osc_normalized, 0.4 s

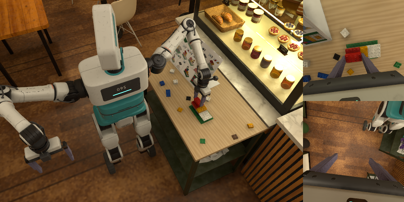R 366 -392 1150, 0 0 -100, 0 100 0, 128. L 159 497 870, 0 0 -100, 100 4 0, 63. Base. Camera 920 -156 2146, -56 23 -80, 40 92 -2

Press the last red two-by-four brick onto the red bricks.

[0.000, 0.000, 0.000, 0.000, 0.000, 0.000, -1.00, 0.001, 0.006, -0.036, 0.000, 0.000, 0.000, 0.18, 0.000, 0.000, 0.000]
